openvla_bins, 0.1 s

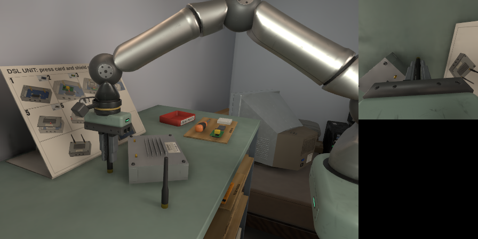R -184 97 633, -4 96 28, -94 -13 32, 14. Base. Camera 322, 4 -96 -28

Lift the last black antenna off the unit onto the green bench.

128 128 128 128 128 128 80 128 128 128
